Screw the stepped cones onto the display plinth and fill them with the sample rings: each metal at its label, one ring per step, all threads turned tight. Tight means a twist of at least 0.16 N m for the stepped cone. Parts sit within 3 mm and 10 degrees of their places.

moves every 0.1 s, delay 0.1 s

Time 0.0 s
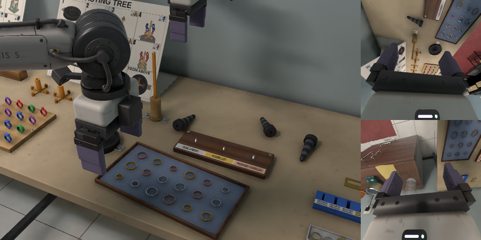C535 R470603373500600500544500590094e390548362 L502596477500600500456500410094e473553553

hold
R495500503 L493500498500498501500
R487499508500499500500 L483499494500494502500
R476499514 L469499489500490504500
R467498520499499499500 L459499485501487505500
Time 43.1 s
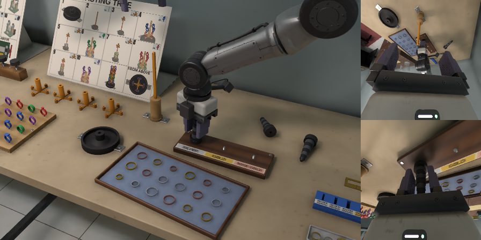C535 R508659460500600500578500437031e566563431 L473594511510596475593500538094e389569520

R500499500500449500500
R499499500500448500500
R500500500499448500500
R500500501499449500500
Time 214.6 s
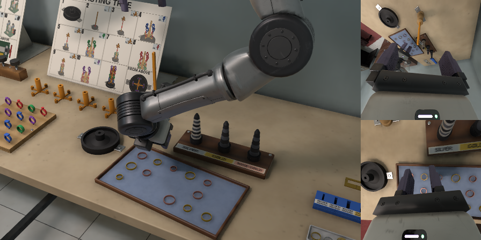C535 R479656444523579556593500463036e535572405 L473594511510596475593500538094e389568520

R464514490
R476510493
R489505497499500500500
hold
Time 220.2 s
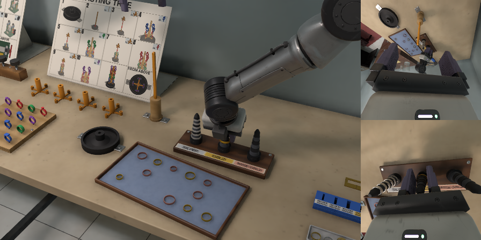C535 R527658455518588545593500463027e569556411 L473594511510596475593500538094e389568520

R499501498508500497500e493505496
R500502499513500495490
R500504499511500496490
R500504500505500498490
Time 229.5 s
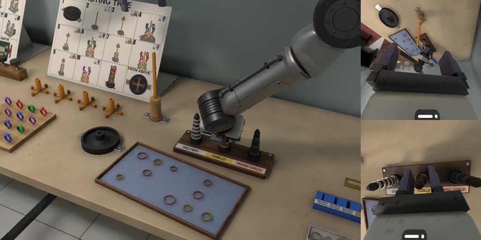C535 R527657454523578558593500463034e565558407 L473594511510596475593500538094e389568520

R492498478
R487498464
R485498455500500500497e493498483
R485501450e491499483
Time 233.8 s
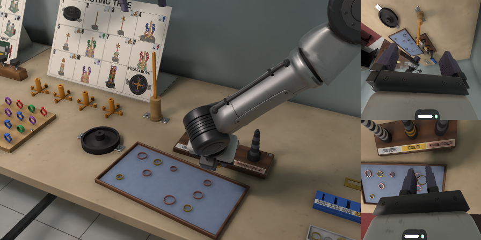C535 R519648426522581554593500463023e564552393 L473594511510596475593500538094e389568520

R512480545
R511484546e515496518
R511489545e512499520
R509494537
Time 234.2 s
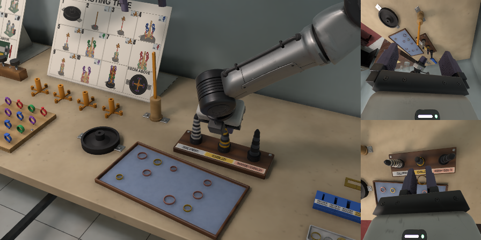C535 R525640448522581554593500463023e573548402 L473594511510596475593500538094e389568520

R507498525
R503500512
R501500504
R500500500
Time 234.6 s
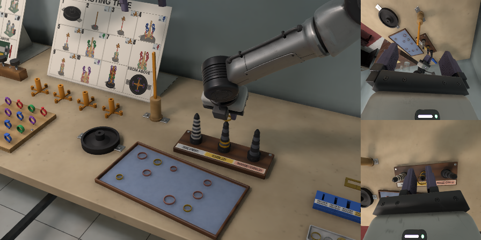C535 R527639455522581555593500463023e574549404 L473594511510596475593500538094e389568520

hold
hold
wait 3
R500506500498500500500
R500513501496500501500
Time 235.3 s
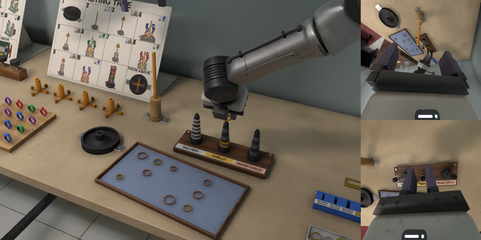C535 R527640455522582554593500463023e574549405 L473594511510596475593500538094e389568520

R500519502494500502500
R500523501493500503500
R500520501494500503500
R501515500495500502500
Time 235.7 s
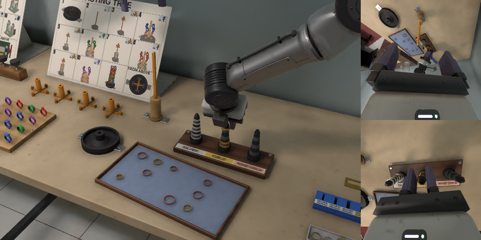C535 R527649455518587546593500463023e572552408 L473594511510596475593500538094e389568520

R501510500
R500507500
R499504499501500500500
R499501498503500499500
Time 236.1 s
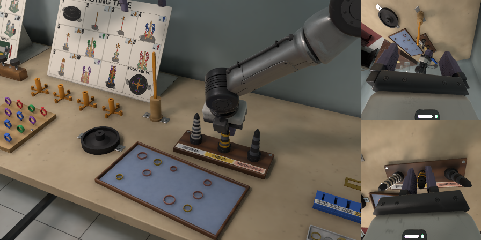C535 R527652455518588544593500463023e571554409 L473594511510596475593500538094e389568520

R499501498509500496500
R499502499514500495490
R499503499511500496490
R500504499505500498490
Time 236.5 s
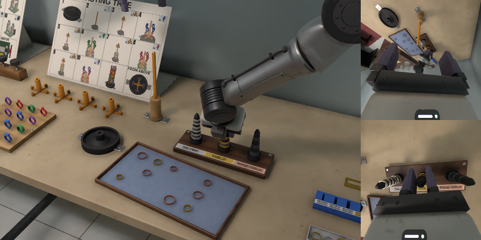C535 R527653455522580556593500463023e568555406 L473594511510596475593500538094e389568520

R500503500
hold
R500500500500500500500
hold
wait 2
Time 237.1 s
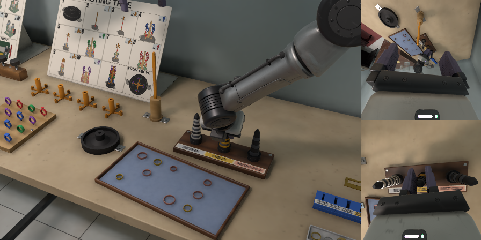C535 R527654455523578558593500463022e566557405 L473594511510596475593500538094e389568520

R500500500500500500510
hold
hold
hold
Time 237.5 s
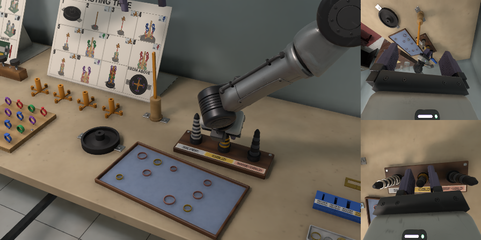C535 R527654455523578558593500463032e566557405 L473594511510596475593500538094e389568520

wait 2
R497499492
R493498482
R485498470
R477499466500500500497
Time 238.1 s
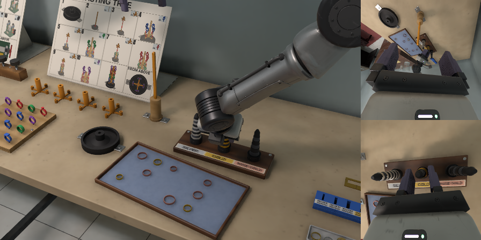C535 R524653447523578558593500463032e564556402 L473594511510596475593500538094e389568520

R465503478499500500500
R457507495e473519501
R452509504498500501500
R452510504
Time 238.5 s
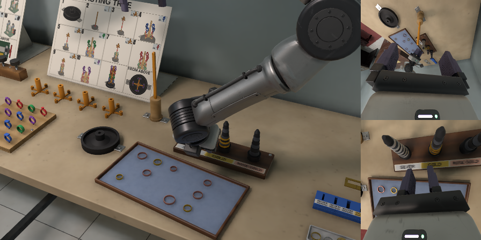C535 R509655442523578558593500463029e557561400 L473594511510596475593500538094e389568520

R453510503498501501500
R454509503498500501500
R463507503
R476505501499500500500
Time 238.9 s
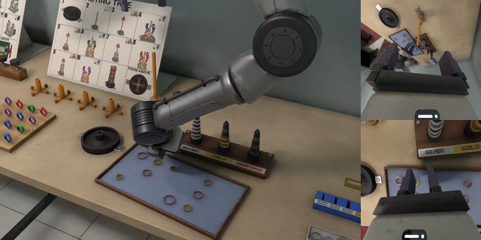C535 R489659444522580555593500463029e541569402 L473594511510596475593500538094e389568520

R489503501
R497501501
hold
hold
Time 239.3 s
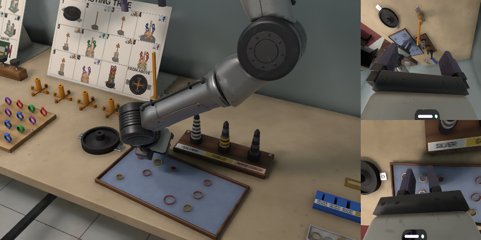C535 R484660445522581555593500463029e535572403 L473594511510596475593500538094e389568520

hold
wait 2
R500506500
R500512500
R499514500
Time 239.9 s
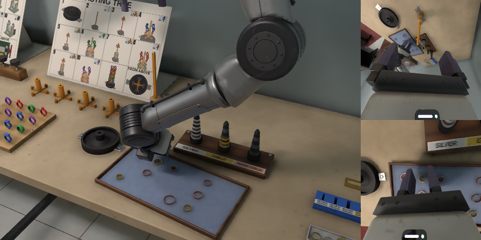C535 R484663445522581555593500463029e534572403 L473594511510596475593500538094e389568520

R499513499
R500508499
hold
hold
